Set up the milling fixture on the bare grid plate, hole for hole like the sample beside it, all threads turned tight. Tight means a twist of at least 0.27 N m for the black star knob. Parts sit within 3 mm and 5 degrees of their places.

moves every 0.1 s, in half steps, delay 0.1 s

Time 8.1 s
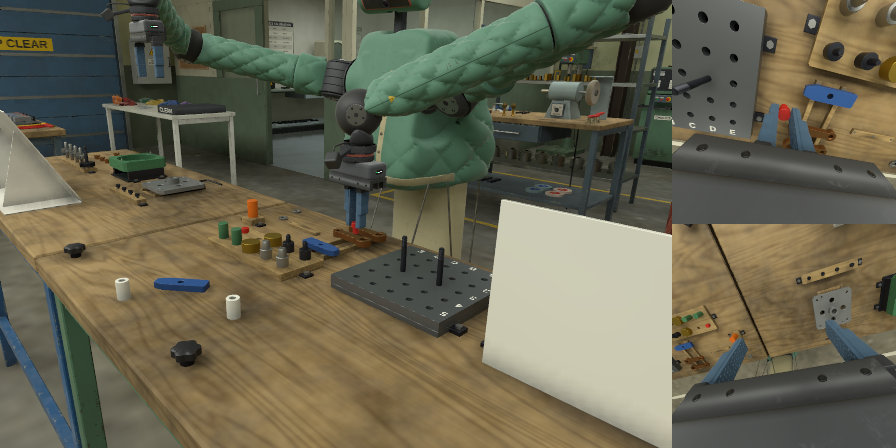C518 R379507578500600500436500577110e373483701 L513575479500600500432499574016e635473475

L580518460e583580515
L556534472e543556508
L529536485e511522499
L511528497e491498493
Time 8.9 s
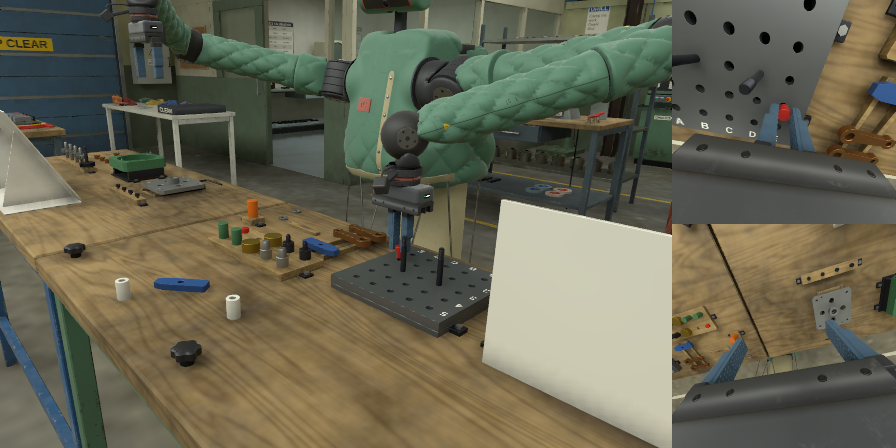C518 R379508578500600500436500577110e373483701 L529583471500600500432500573016e649489479

hold
hold
R499498504
hold
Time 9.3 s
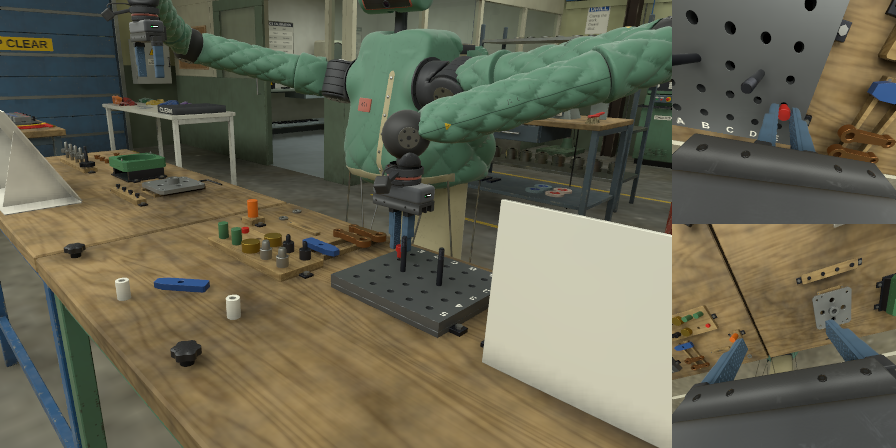C518 R379507578500600500436500577110e373483701 L529583471500600500432500573016e649489478

hold
hold
hold
L501494504
hold
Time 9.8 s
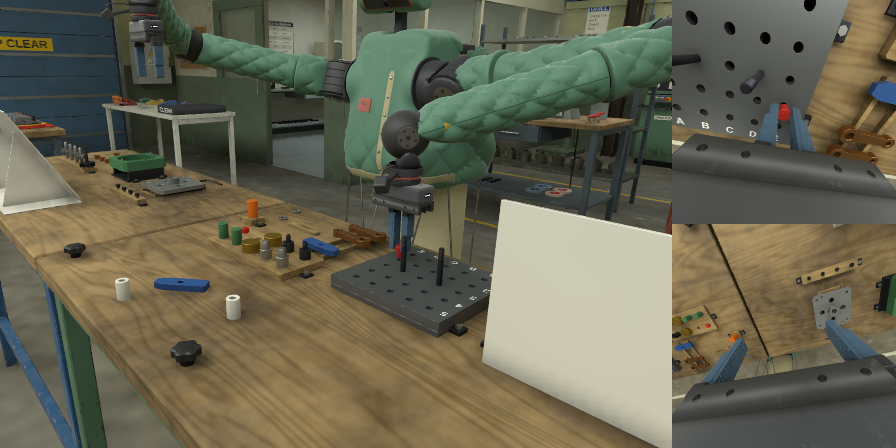C518 R379507578500600500436500577110e373483701 L529583471500600500432500573016e649489478

hold
hold
L503498503
L505498504
L505502504
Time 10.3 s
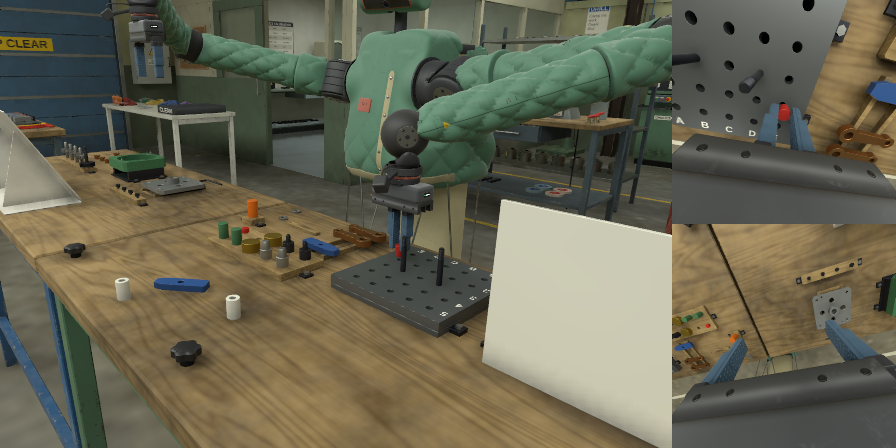C518 R379507578500600500436500577110e373483701 L529583472500600500432500573016e649489479

L503504503
L501508502
L501508502
L501508502
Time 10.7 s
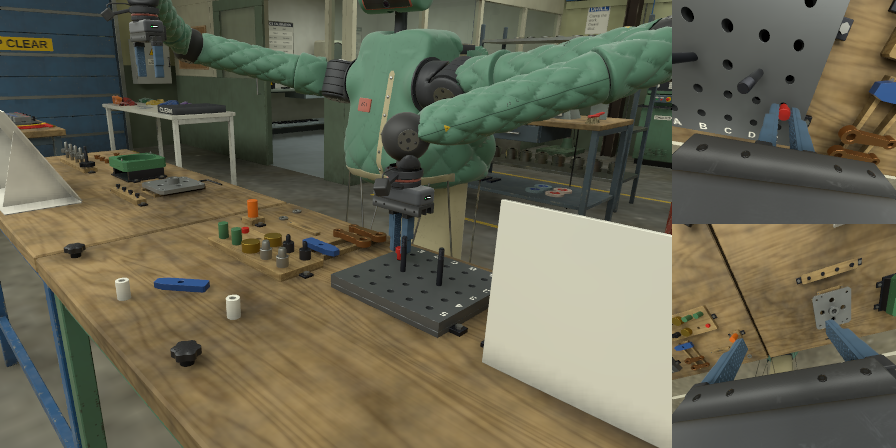C518 R379507578500600500436500577110e373483701 L529585472500600500432500573016e648488478

L503508503
L503508503
L503506503
hold
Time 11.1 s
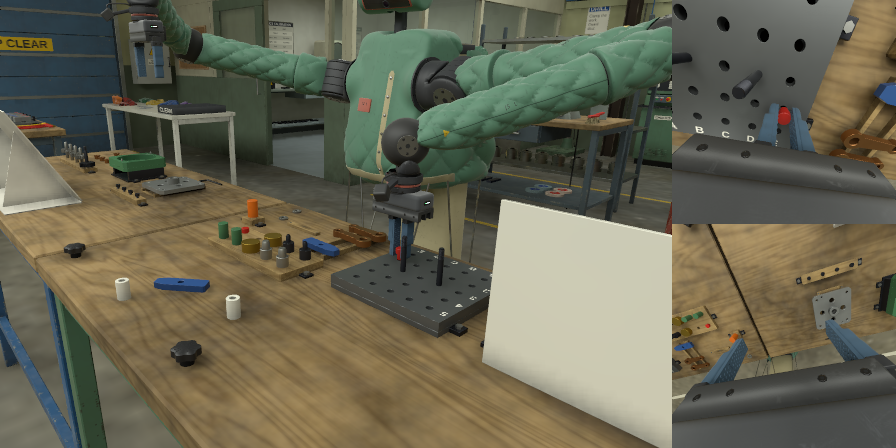C518 R379507578500600500436500577110e373483701 L529587472500600500432500573016e648488478

hold
hold
L501496502500500500510
L501496502500500500508
hold
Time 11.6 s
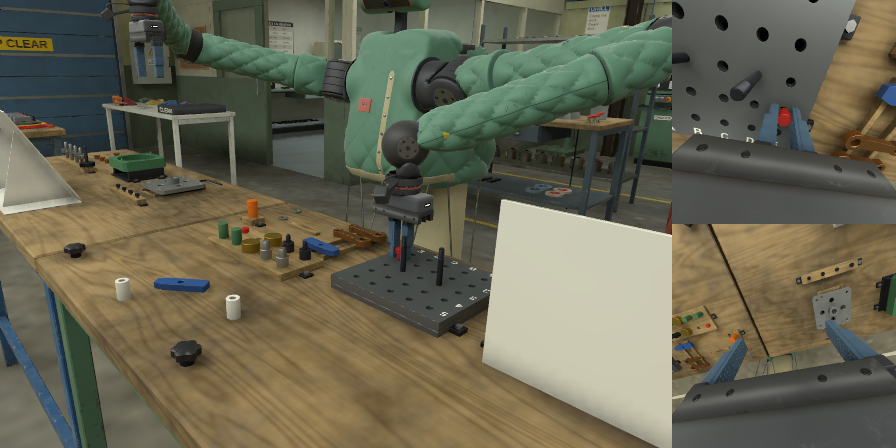C518 R379507578500600500436500577110e373483701 L529588472500600500432500573027e648488478

hold
L501492502
L501478502
L496462507500502500500
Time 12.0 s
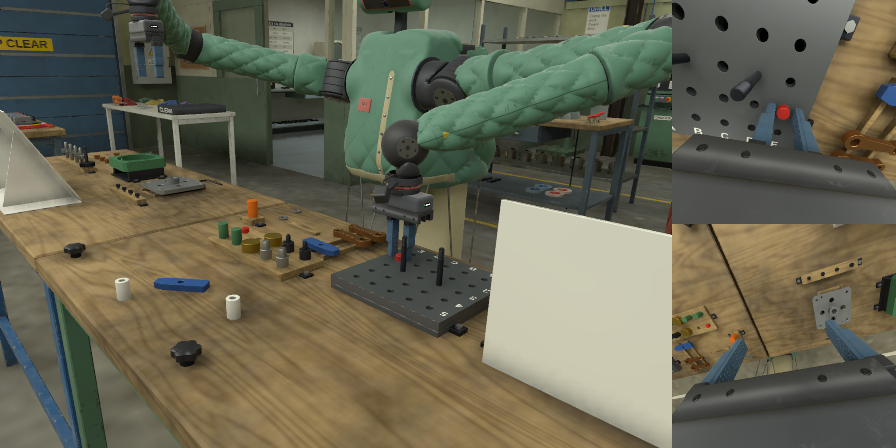C518 R379507578500600500436500577110e373483701 L529586472500600500432500573024e648488478

L481446516499504502500
L459444528500508500506
L430458543500514500500
L408476556500518500500
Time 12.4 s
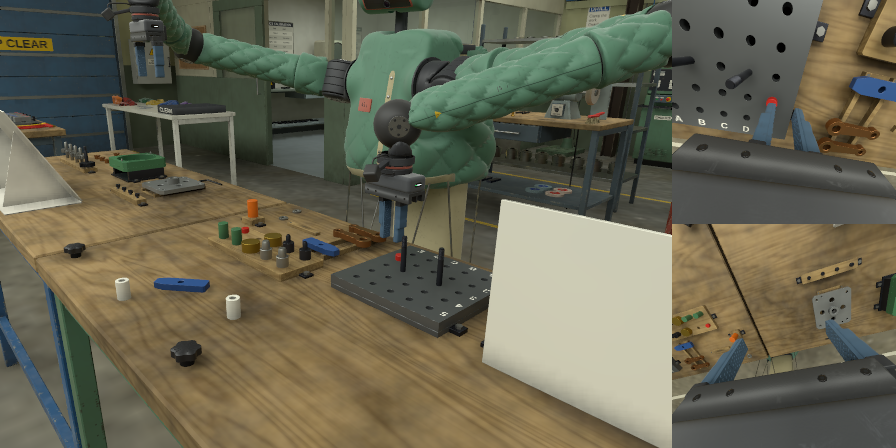C518 R379507578500600500436500577110e373483701 L521577476500600500437500577030e639476476

L400494562500518500500e348416473
L398502563500518500500e340434477
L398506563500520500500e337448482
L400504562499520502500
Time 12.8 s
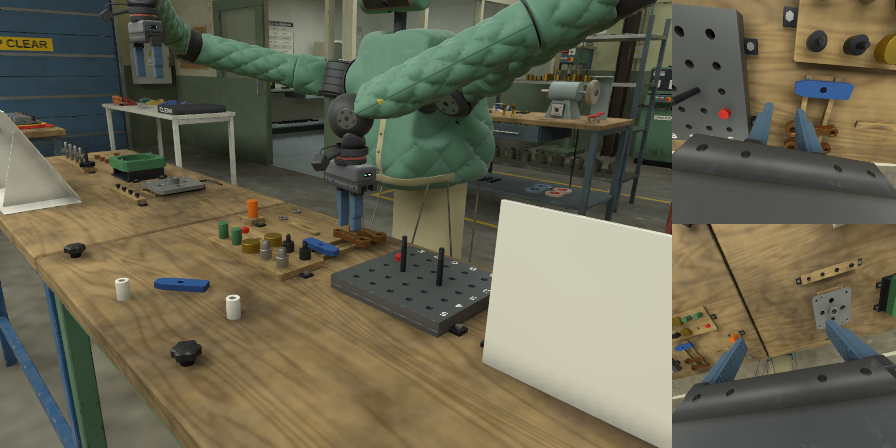C518 R379507578500600500436500577110e373483701 L500577488501600499447501585030e609461471

L399504564501518502500
L399504564501518502500
L398504563501518502500
L398504561499518502500e361498509
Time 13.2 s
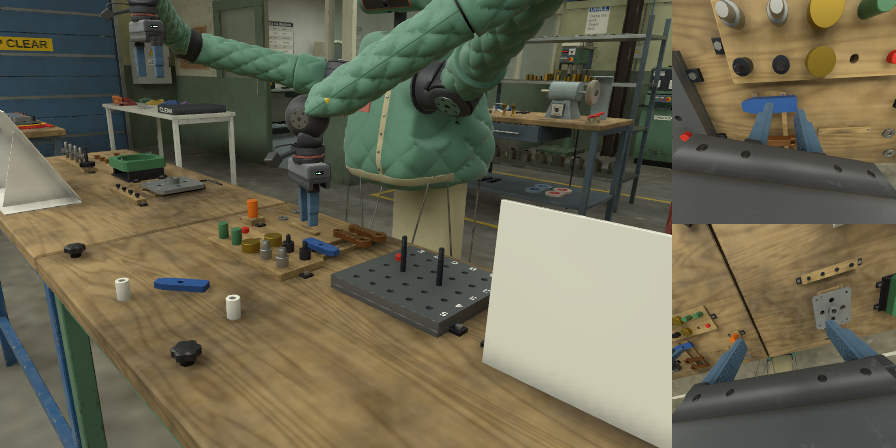C518 R379507578500600500436500577110e373483701 L478579500500600500459500591030e581455471

L398504561500520500500
L401506558499520502500
L404508556499518502500
L412514555501516502500e388532515
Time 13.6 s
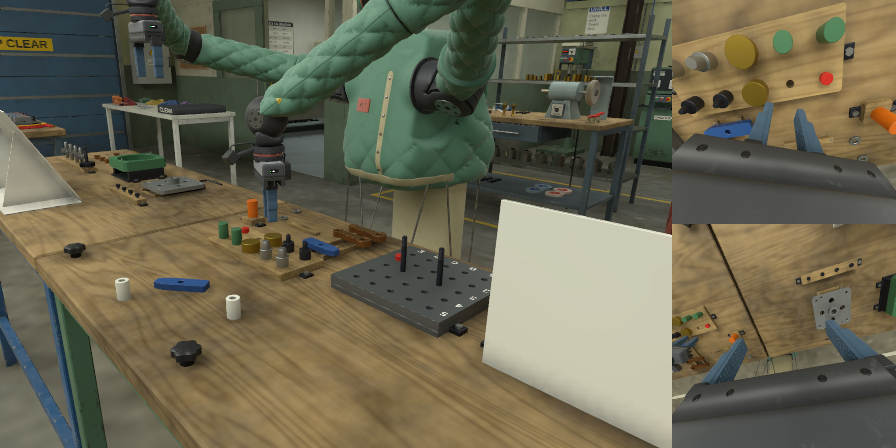C518 R379507579500600500436500577110e373483701 L457581511501600499471501596030e555454475

L430528543501514502500e416564496
L456540525499508502500e445584481
L481538509e468572481
L498526501
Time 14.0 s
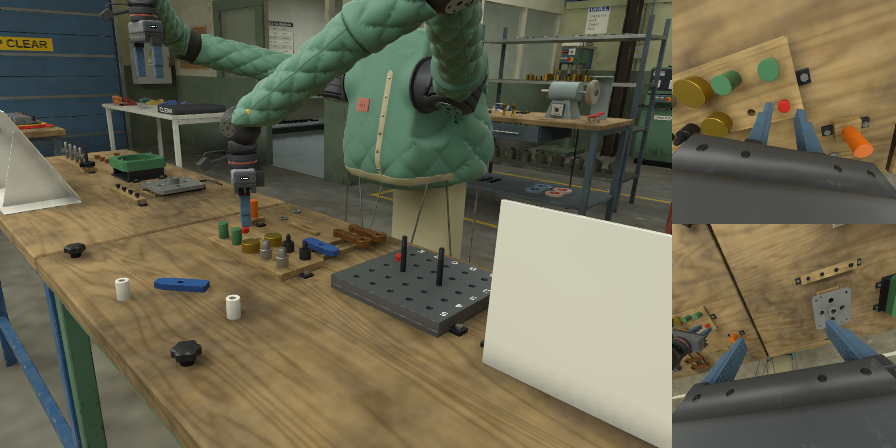C518 R378507579500600500436500577110e373483701 L446588517501600499478501597030e544465473

L504512501
L504502501
hold
hold
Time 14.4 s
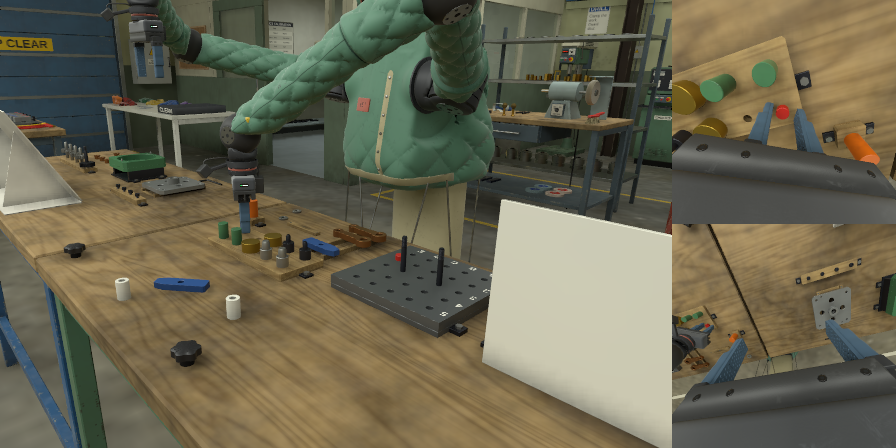C518 R379507579500600500436500577110e373483701 L446589517500600499478501597030e543466472

hold
hold
L503498497
L503500497500502500500
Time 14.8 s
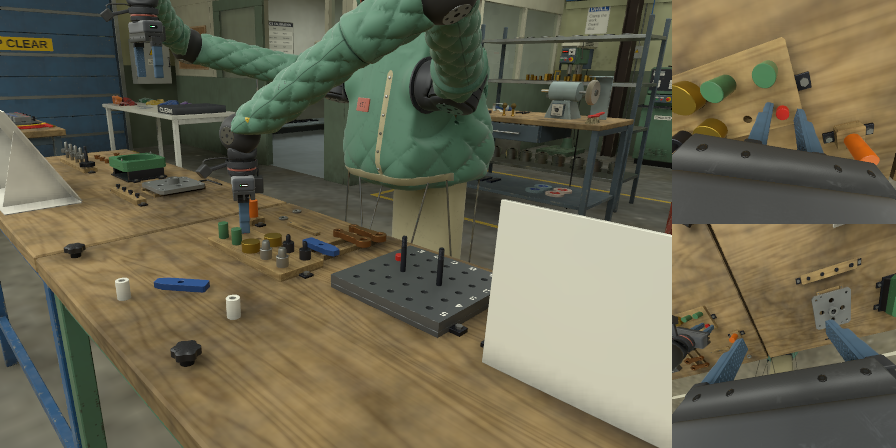C518 R379507579500600500436500577110e373483701 L446590517500600499478501597030e544466472

hold
L504498499
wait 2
L502498501500500500470
hold
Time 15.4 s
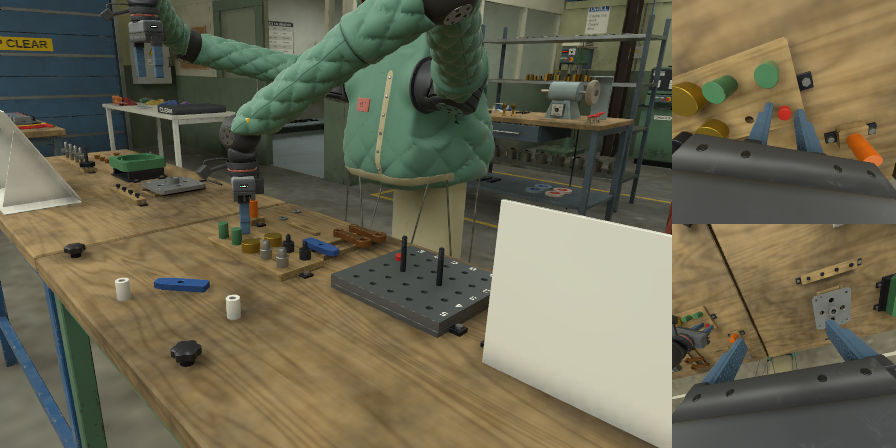C518 R379507579500600500436500577110e373483701 L446590517500600499478501598030e544467472

hold
hold
L502490499
L502476499
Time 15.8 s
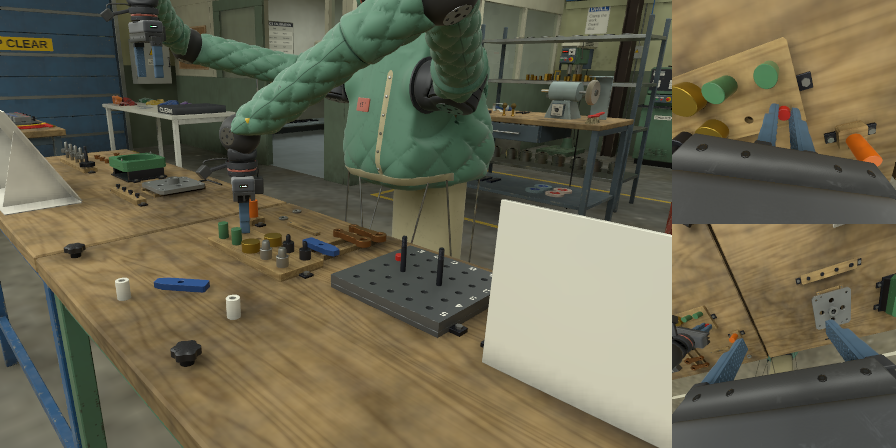C518 R379507579500600500436500577110e373483701 L446589517500600500478501598016e544466472

L509460496
L522448489
L544450475
L574464458e583502477
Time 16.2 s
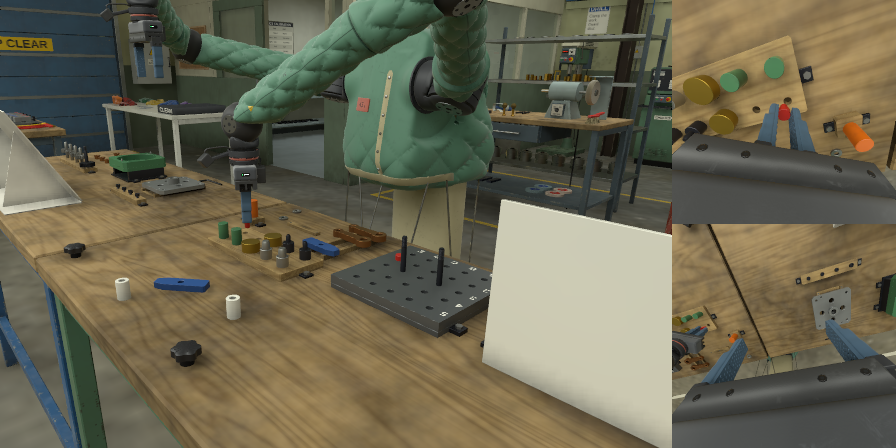C518 R378507579500600500436500577110e373483701 L450581514500600499478501598016e552462472

L593480447e601516472
L601490443
L601492441
L603494441e604502491
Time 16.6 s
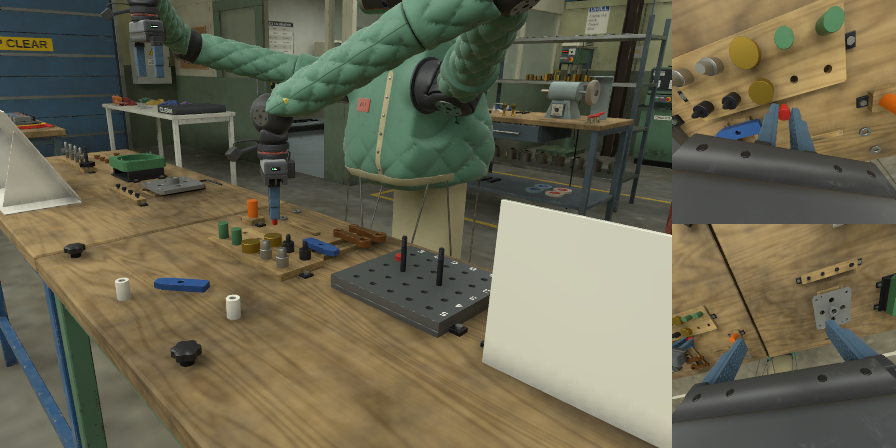C518 R379507578500600500436500577110e373483701 L470578504500600500479500598016e576463468

L603494441e599492500
L603492443
L600492445
L603494441
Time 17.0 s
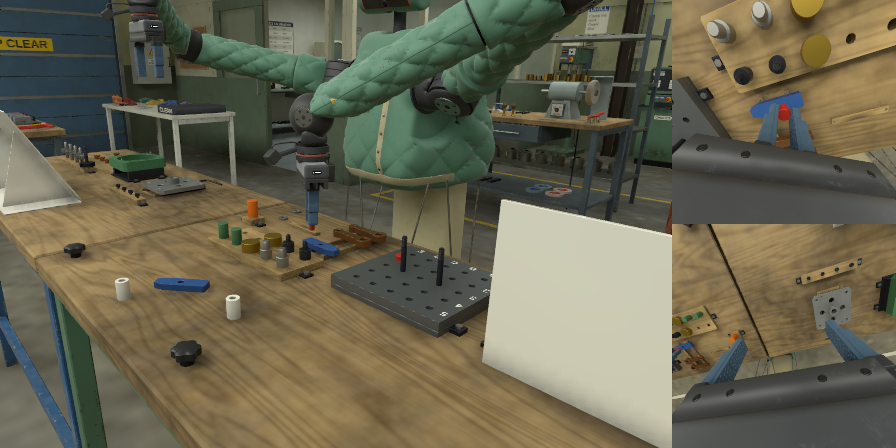C518 R379507579500600500436500577110e373483701 L490577492499600500479500598016e601464469

L599494442
L589494450e608550507
L586494453e606570508
L589494448e614584515
